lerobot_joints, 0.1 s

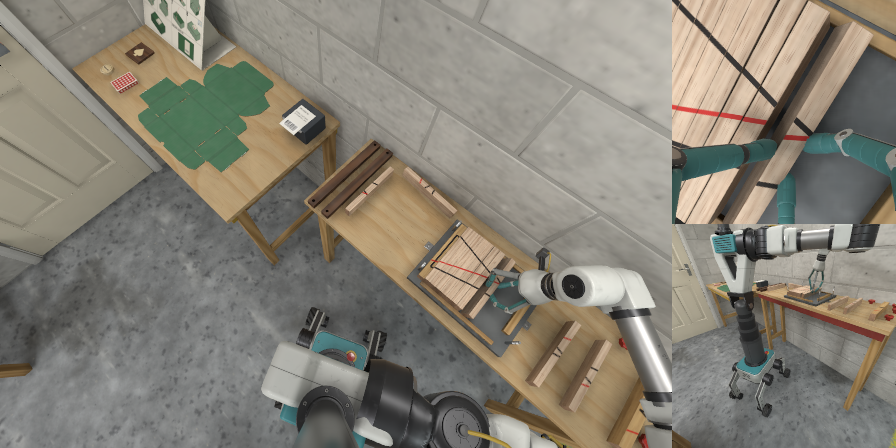R joints 85 92 -83 116 -82 78 -43, 404 -356 881, 9 21 -97, -40 -89 -23, 25, tips 0 -12 199, 18 12 200, -18 13 200. Torso joints 285. Base. Head 20 69. Camera 107 8 1784, 34 13 -93, 34 -94 -1
{"j1.pos": 85.1, "j2.pos": 92.2, "j3.pos": -82.7, "j4.pos": 116.4, "j5.pos": -82.0, "j6.pos": 77.8, "j7.pos": -42.8, "grip.pos": 14, "thumb_x.pos": 0.0, "thumb_y.pos": -12.3, "thumb_z.pos": 198.6, "index_x.pos": 18.3, "index_y.pos": 12.3, "index_z.pos": 199.8, "middle_x.pos": -17.7, "middle_y.pos": 12.7, "middle_z.pos": 200.1, "t1.pos": 285.3, "forward.pos": 0.0, "left.pos": 0.0, "turn_left.pos": 0.0, "pan.pos": 19.6, "tilt.pos": 68.6}

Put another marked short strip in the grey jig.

{"j1.pos": 85.1, "j2.pos": 91.4, "j3.pos": -82.6, "j4.pos": 116.1, "j5.pos": -82.1, "j6.pos": 77.9, "j7.pos": -42.3, "grip.pos": 6, "thumb_x.pos": 0.0, "thumb_y.pos": 17.4, "thumb_z.pos": 186.2, "index_x.pos": 6.7, "index_y.pos": -12.2, "index_z.pos": 192.1, "middle_x.pos": -6.3, "middle_y.pos": -12.2, "middle_z.pos": 192.5, "t1.pos": 285.4, "forward.pos": -0.1, "left.pos": 0.0, "turn_left.pos": 0.0, "pan.pos": 19.6, "tilt.pos": 68.6}
